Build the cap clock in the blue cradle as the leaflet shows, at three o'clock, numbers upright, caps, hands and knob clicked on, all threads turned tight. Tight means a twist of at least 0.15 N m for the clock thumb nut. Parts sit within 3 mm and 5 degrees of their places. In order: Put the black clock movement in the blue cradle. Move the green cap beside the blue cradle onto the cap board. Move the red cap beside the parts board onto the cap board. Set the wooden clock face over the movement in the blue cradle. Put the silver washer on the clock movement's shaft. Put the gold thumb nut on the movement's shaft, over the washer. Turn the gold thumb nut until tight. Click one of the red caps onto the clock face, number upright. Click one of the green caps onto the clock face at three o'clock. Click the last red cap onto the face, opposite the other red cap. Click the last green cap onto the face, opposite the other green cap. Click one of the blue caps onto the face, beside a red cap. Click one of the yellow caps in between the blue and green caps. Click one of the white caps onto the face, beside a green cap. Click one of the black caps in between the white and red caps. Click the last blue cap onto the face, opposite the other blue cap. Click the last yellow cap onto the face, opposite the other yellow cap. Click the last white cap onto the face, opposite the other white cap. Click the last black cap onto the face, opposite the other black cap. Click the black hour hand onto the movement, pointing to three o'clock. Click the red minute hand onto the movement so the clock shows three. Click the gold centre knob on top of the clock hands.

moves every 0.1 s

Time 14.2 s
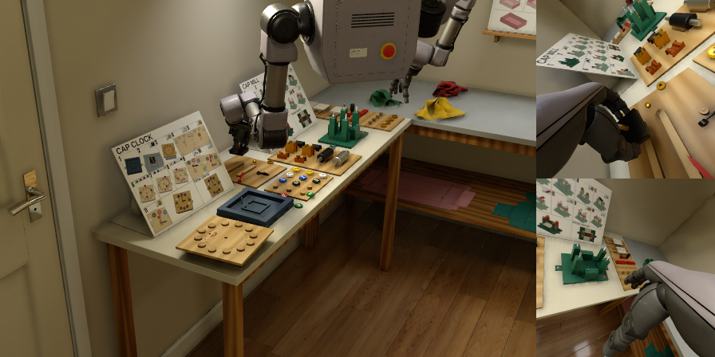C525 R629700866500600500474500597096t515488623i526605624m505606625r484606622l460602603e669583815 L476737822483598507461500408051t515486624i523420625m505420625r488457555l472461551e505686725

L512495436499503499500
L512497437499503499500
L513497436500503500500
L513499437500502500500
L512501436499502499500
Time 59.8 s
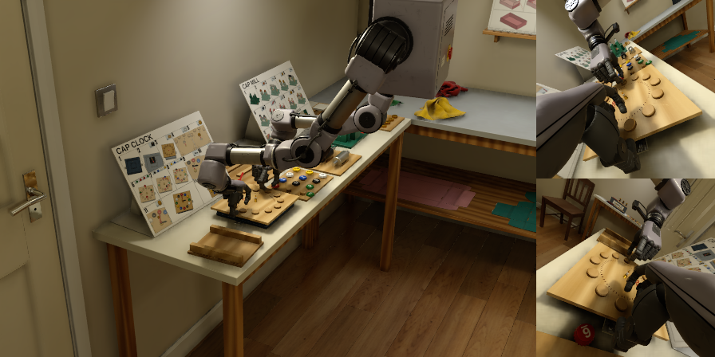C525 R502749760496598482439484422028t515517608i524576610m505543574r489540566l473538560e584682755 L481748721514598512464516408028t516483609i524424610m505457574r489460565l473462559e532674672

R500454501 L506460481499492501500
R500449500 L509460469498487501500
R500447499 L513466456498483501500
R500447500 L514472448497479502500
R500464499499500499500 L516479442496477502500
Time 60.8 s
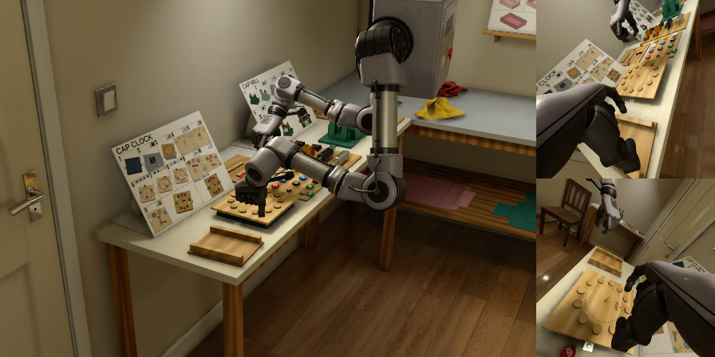C525 R502719760497598482439484422028t515517608i524576610m505543574r489540566l473538560e586682751 L495723669501600504537504407028t516483609i524424610m505457574r489460565l473462559e573679614

L515505443496476501500
L515511444496477500500
L510509463498485500500
L504504485499494501500
hold
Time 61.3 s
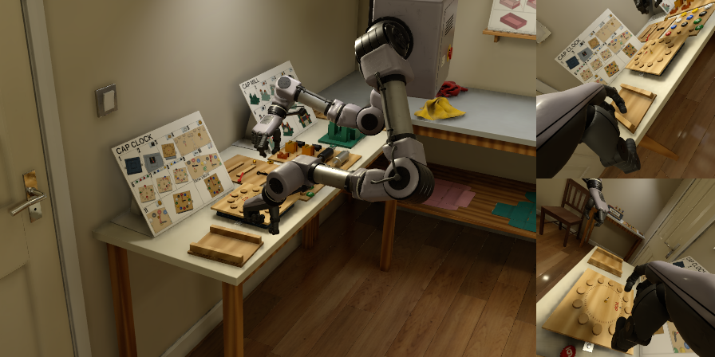C525 R502719760497598482439484422028t515517608i524576610m505543574r489540566l473538560e586682751 L500726650500600501561501421028t516483609i524424610m505457574r489460565l473462559e582661589

hold
hold
hold
B499500501
B496498507
B492494517
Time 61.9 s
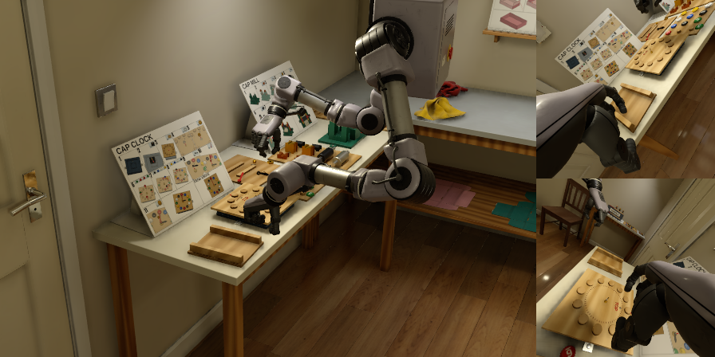C525 R502718759497598482440484422028t515517608i524576610m505543574r489540566l473538560e586682751 L501726649500600500561500421028t516483609i524424610m505457574r489460565l473462559e584661590

B487491528
B482488539
B478485548
B475482556
B472479562
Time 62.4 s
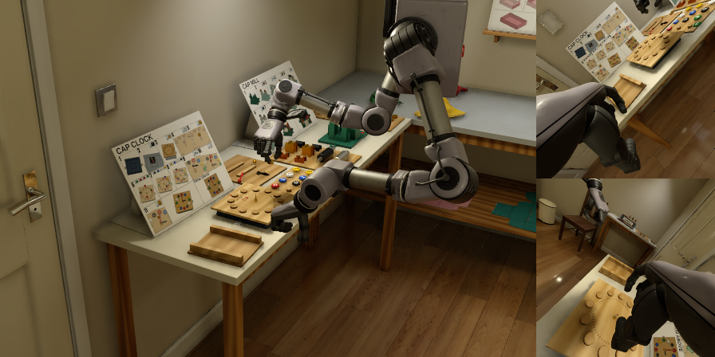C525 R506718747500598482452484414028t515517608i524576610m505543574r489540566l473538560e590682751 L522726637500600500573500431028t516483609i524424610m505457574r489460565l473462559e612661591

B469477568
B466475574
B465474578
B464473580
B464473581
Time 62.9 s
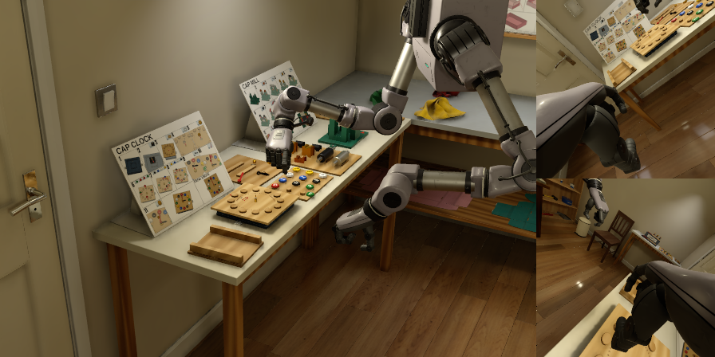C525 R517719726505598483477484404028t515517608i524576610m505543574r489540566l473538560e596682753 L562726625500600500589500454028t516483609i524424610m505457574r489460565l473462559e662661605

B463473582
B465474578
B465474577
B468476572
B470478567
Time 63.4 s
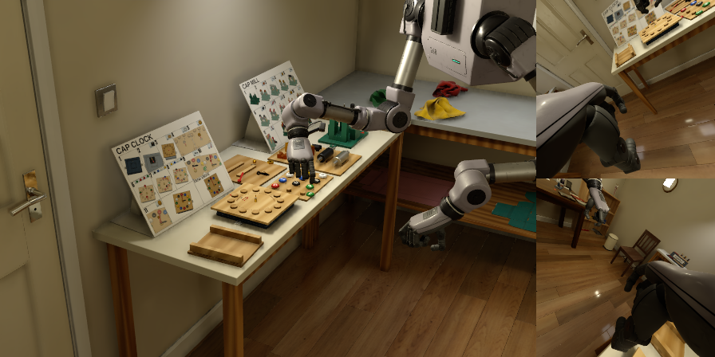C525 R535719708510598485506484401028t515517608i524576610m505543574r489540566l473538560e603682756 L607726624500600500598500481028t516483609i524424610m505457574r489460565l473462559e708661634

B473480561
B476483551
B480486543
B485490533
B489493524
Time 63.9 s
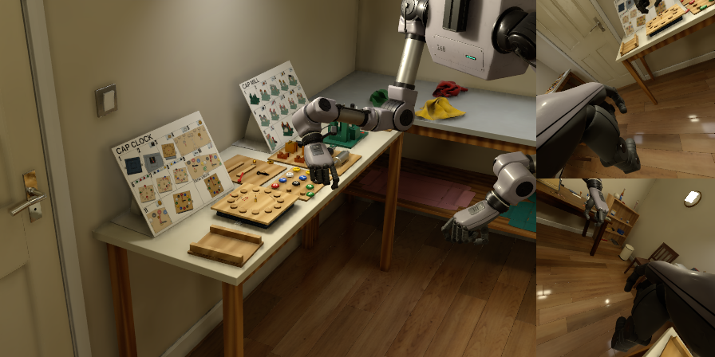C525 R548719700512598487524484404028t515517608i524576610m505543574r489540566l473538560e606682760 L634726631500600500600500499028t516483609i524424610m505457574r489460565l473462559e732661658

B494496513
hold
hold
hold
hold
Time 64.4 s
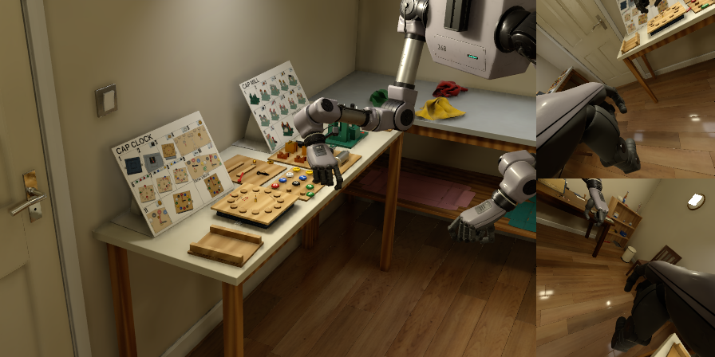C525 R550718699513598487526484405028t515517608i524576610m505543574r489540566l473538560e607682760 L637726631500600500600500502028t516483609i524424610m505457574r489460565l473462559e734661662

hold
R500504500e500504500 L500504500e500504500
R500512500e500512500 L500512500e500512500
R500520500e500519500 L500520500e500520500
R500525500e500522500 L500525500e499524502
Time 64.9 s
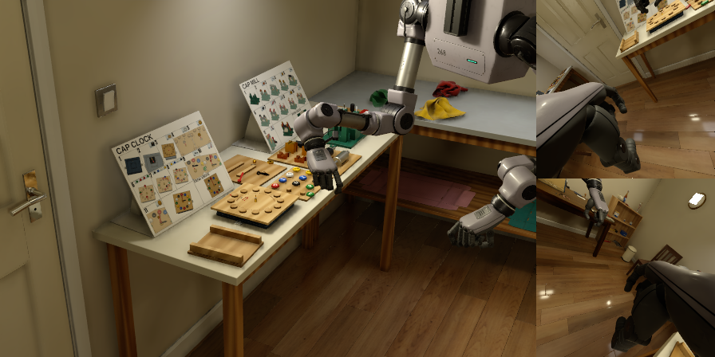C525 R550723699513598487526484405028t515517608i524576610m505543574r489540566l473538560e607687760 L637731631500600500600500502028t516483609i524424610m505457574r489460565l473462559e734666662

R500526500e500522501 L500526500e498525504
R500523500e500521501 L500523500e499522502
R500521500e500520500 L500521500e500521500
R500519500e500521500 L500519500e500520499
R500515500e500521499 L500515500e503517495
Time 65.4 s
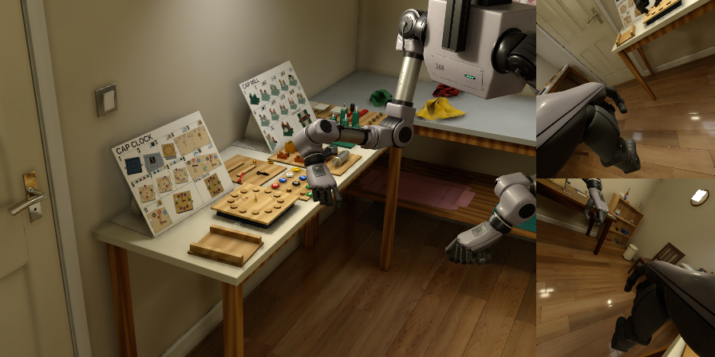C525 R550736699513598487526484405028t515517608i524576610m505543574r489540566l473538560e607698760 L637744632500600500600500502028t516483609i524424610m505457574r489460565l473462559e734678663

Re500513499 Le503509495
hold
hold
hold
hold
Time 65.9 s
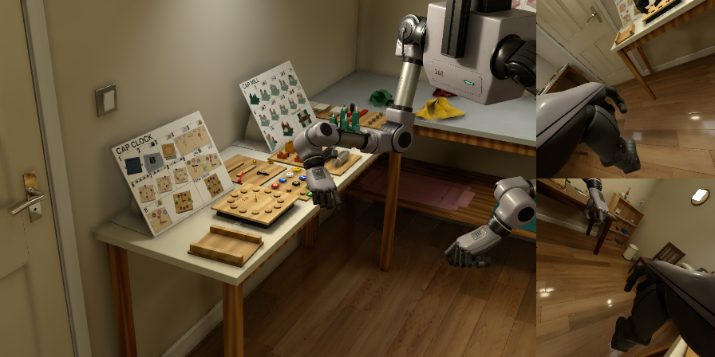C525 R550738699513598487526484405028t515517608i524576610m505543574r489540566l473538560e607701760 L637745631500600500600500502028t516483609i524424610m505457574r489460565l473462559e734680662

R482491511501507499500t500501500i500498500
R464482523502515498500t500503500
R458481536503519497500
R464488544502521496500t501506499i500496498m500500498r500500498l500500499
R468494549502522495500t500503500i500497500m500501500r500499500l500499500
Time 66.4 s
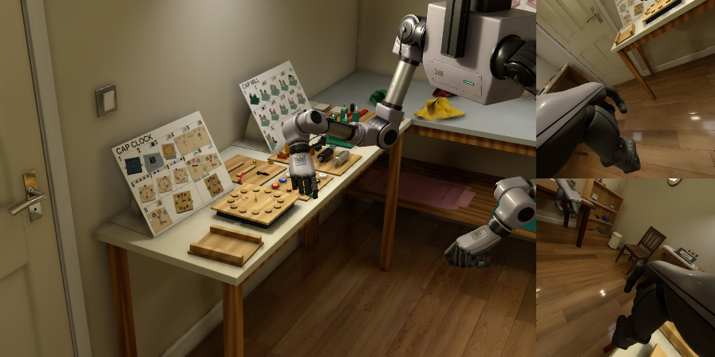C525 R536731710513598487504487401025t515519608i523574610m505543574r489540566l473538560e597702775 L637745631500600500600500502028t516483609i524424610m505457574r489460565l473462559e734680662

R468496552502522495500t500501500i500498500m500500499r500500499l500500499
R469497552501522496500t500504499i500495499m500500498r500500499l500500498
R471499552501522496500t500501500i500498500m500500501r500500501l500501500
R472501554501522495500t500502500r500500501l500500501
R472501554500522496500i500498500m500500501l500500501
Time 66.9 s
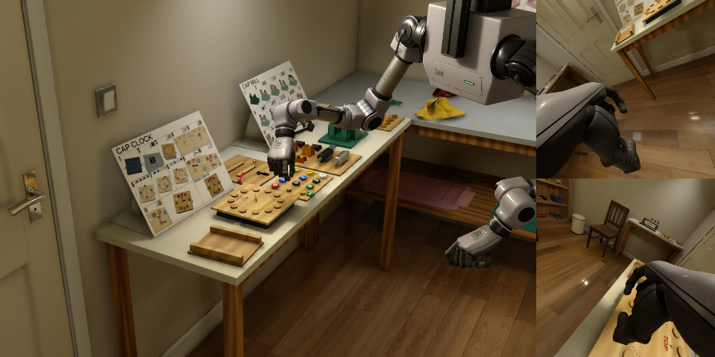C525 R518729740517597484459492409018t516524608i523569609m505544574r489540566l473538559e589696807 L637745631500600500600500502028t516483609i524424610m505457574r489460565l473462559e735680661

R473501555500522496500t500499501i500499501m500500501l500500501
R474503555500522495500t500502500i500498500
R475504554499522496500t500503499i500497499m500500499l500500499
R475505555499522496500t500501500i500499500m500499500l500499500
R477506556498521496500t500501500i500499500l500499500
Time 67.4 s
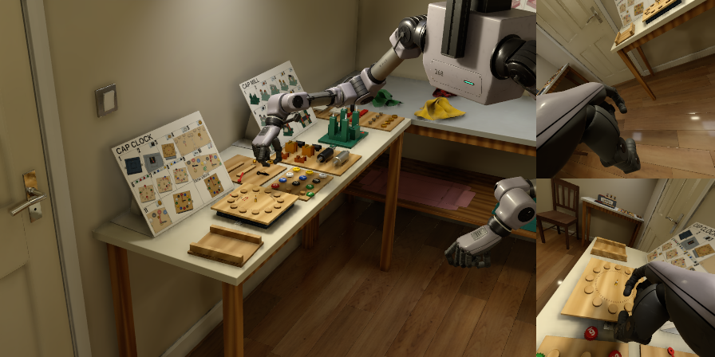C525 R504731769517596476426496433014t516526608i523566609m505544574r489540566l473538559e586681832 L637745631500600500600500502028t516483609i524424610m505457574r489460565l473462559e734680661

R477507556498522496500t500504499i500495499m500500498r500500498l500500499
R478508557498522496500t500499500i500499500m500501500r500500501l500501500
R480510556498521497500t500499501i500501501r500500501
R481512556498521497500m500500501r500500501l500500501
R483515555497520497500
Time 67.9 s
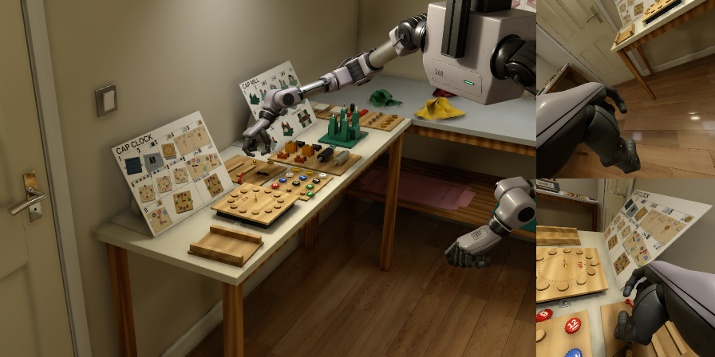C525 R492735799512593466406500467014t516526609i523566610m505544574r489540566l473538559e585669844 L637745632500600500600500502028t516483609i524424610m505457574r489460565l473462559e734680662

R485518555497519497500i500501500
R489523555498519498500
R496530550498516499500
R503536541498512499500
R504528523499507499500
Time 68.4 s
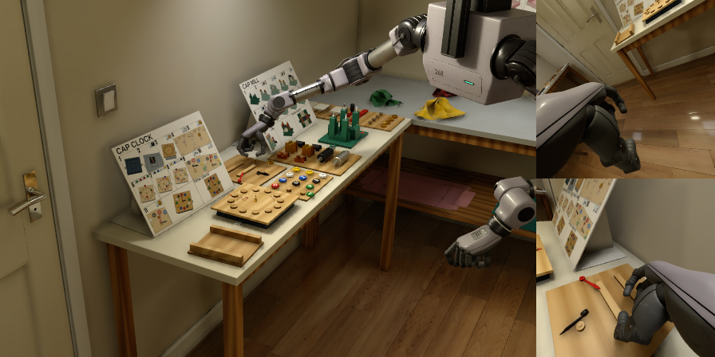C525 R487749826504590458400503497014t516526609i523567610m505544574r489540566l473538560e583670842 L637745632500600500600500502028t516483609i524424610m505457574r489460565l473462559e734680662

R501513507
R500505500
hold
hold
hold
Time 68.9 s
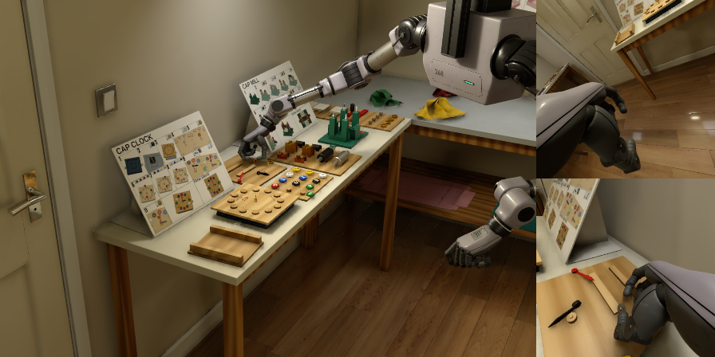C525 R488753827503591458400503499014t516526609i523567610m505544574r489540566l473538560e583672840 L637745631500600500600500502028t516483609i524424610m505457574r489460565l473462559e734680662

R499504500
R499508500501500500500
R500510500
R500510500
R500506500
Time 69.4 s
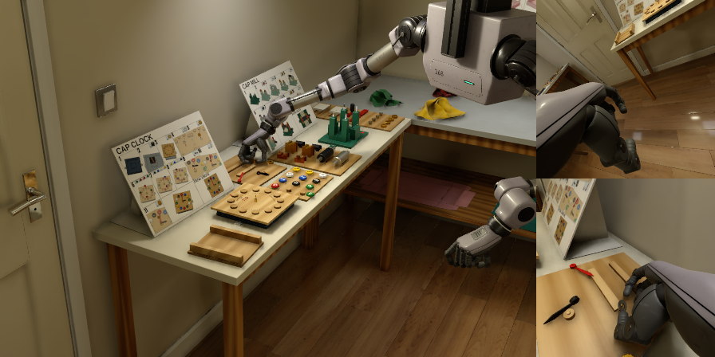C525 R488756827504591458400503499014t516526609i523567610m505544574r489540566l473538560e581674837 L637745631500600500600500502028t516483609i524424610m505457574r489460565l473462559e734680662

hold
hold
Rt500502500i500498500
Rt500506500i500495500
hold
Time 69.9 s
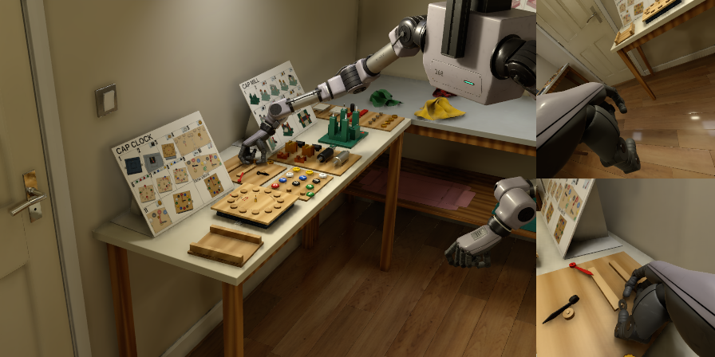C525 R488757827503591459400503499009t516529609i522563610m505544574r489540566l473538560e581674836 L637745631500600500600500502028t516483609i524424610m505457574r489460565l473462559e734680662

Ri500495500
Ri500495500
Ri500495500
Rt500502500i500495500
Rt500503500i500495500
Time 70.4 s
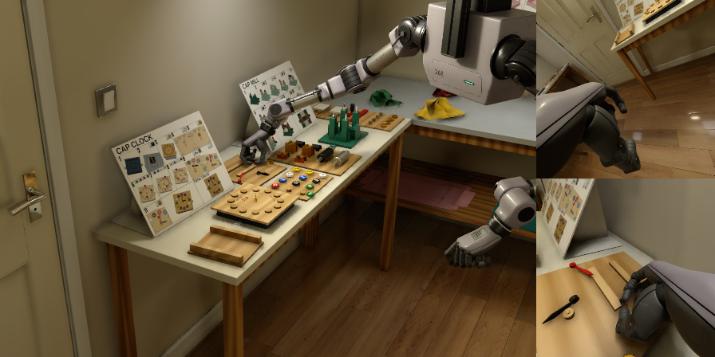C525 R488757827503591459400503499002t516533609i522556610m505544574r489540566l473538560e581674836 L637745631500600500600500502028t516483609i524424610m505457574r489460565l473462559e734680662

Rt500504500i500495500
Rt500500499i500499499
R501501500t500502498i500498498m500500499r500500499l500500499
Rt500505497i499495497m500500497r500500497l500500497
Rt500506498
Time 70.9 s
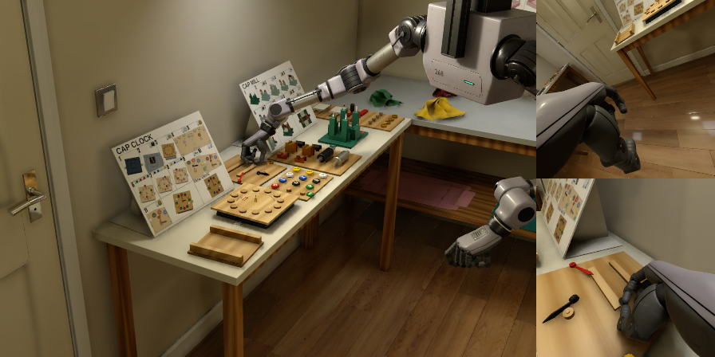C525 R488757827503591459400503499000t516537607i521551608m505544572r489540564l473538558e581674836 L637745631500600500600500502028t516483609i524424610m505457574r489460565l473462559e734680662

Ri500496498m500500497r500500497l500500497
Rt501504499i500497499m500500497r500500497l500500498
Rm500500497l500500498
Rt501504499m500500497r500500497l500500498
Rt501503499i500498500m500500497r500501497l500501498
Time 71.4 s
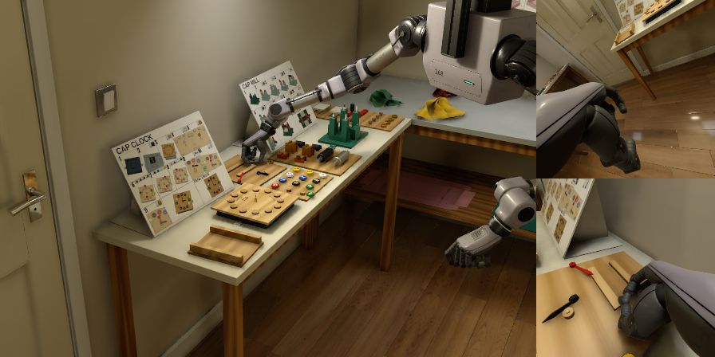C525 R488757827503591459400503499000t515538607i521549607m505544568r489540560l473538554e581674836 L637745631500600500600500502028t516483609i524424610m505457574r489460565l473462559e734680662

Rm500500497
Rr500501499l500501499
Rm500501500r500501500
Rm500500501
hold
hold
Rl500500501
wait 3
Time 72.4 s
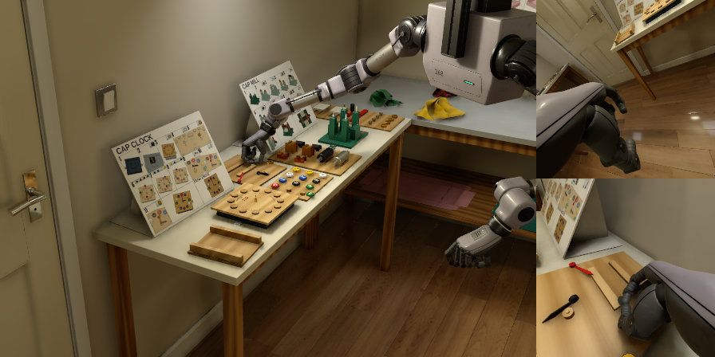C525 R488757827503591459400503499000t515538608i521549608m505544566r488542559l473539554e581674836 L637745631500600500600500502028t516483609i524424610m505457574r489460565l473462559e734680662

R500498499
R500493499
R500489500
R500492501
R500496500
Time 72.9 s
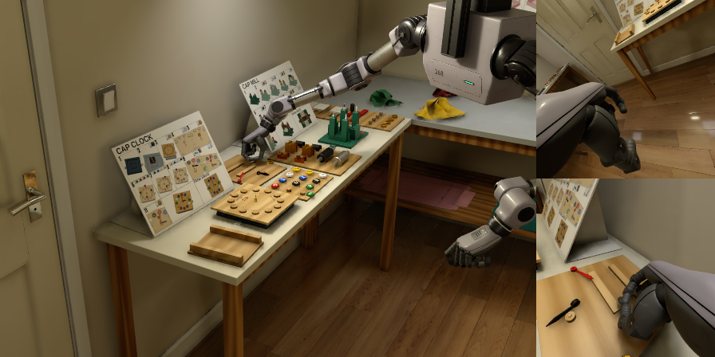C525 R488753827503591459400503499000t515538608i521549608m505544566r488542559l473539554e583672839 L637745632500600500600500502028t516483609i524424610m505457574r489460565l473462559e734680662

R500500499t501504498i500497499
Rt501505498m500501499l500501499
R501500500501500500500t501504498i500498499r500500499
R508496499506500500500
R516493496511500501500r500500501
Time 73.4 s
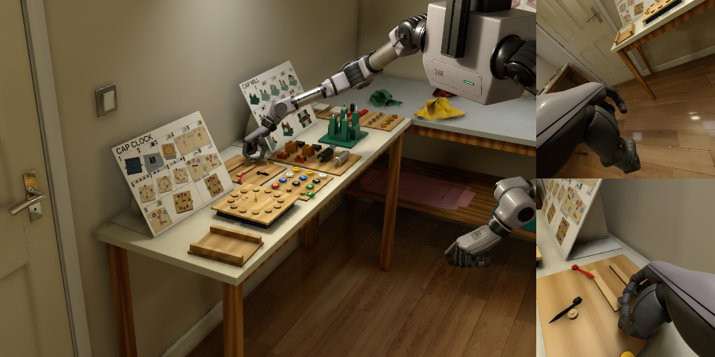C525 R489753827504592462400503499000t515538608i521549608m505545565r488542558l472540553e585672841 L637745631500600500600500502028t516483609i524424610m505457574r489460565l473462559e734680662

R520494493514500501500i500497499m500499501r500500501
R521497490515499501500t501505498m500499500
R520500490515499502500i500496498m500500499r500501499l500500499
R520503491515500502500t501506497m500501498r500501498
R520508492514500501500m500501498l500500499
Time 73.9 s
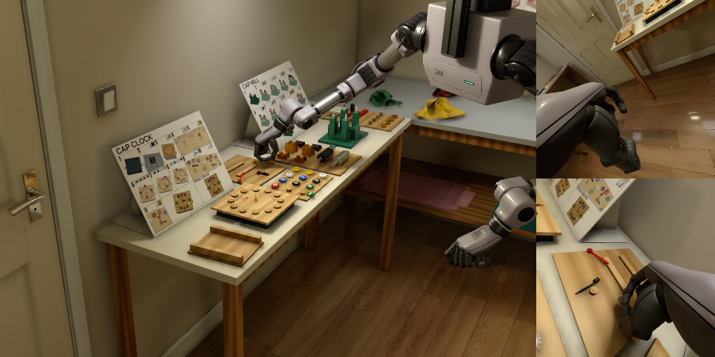C525 R501752824501600491400501499000t515539608i521548608m505545564r488543557l472540552e598673847 L637745632500600500600500502028t516483609i524424610m505457574r489460565l473462559e734680662

R517512493513500501500t501506497r500500498l500500499
R511511496508500501500m500500499
R503508499l500501499
R499505501m500500499
R500503500
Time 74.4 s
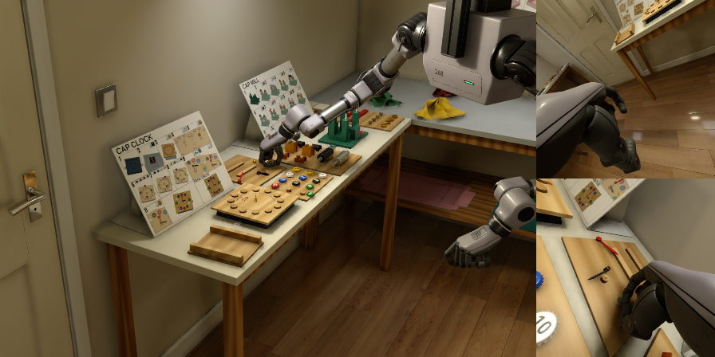C525 R504756823500600500400500499000t515539608i521548608m505545563r488542556l472540551e603679843 L637745632500600500600500502028t516483609i524424610m505457574r489460565l473462559e734680662

R501502500
hold
hold
hold
hold
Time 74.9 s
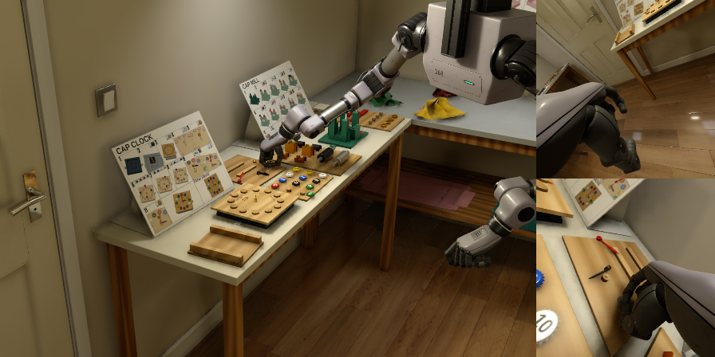C525 R504757823500600500400500499000t515539608i521548608m505545563r488542556l472541551e603679843 L637745631500600500600500502028t516483609i524424610m505457574r489460565l473462559e734680662

Rt501501499i500502500m500499503r500500502l500499502
Rt500492501i501512501m500498507r500498506l500499504
Rt500486502i502518502m500499507r500497507l501497507
Rt500486502i502516501m500500506r500499506
Rm500500506r500500505l500499505
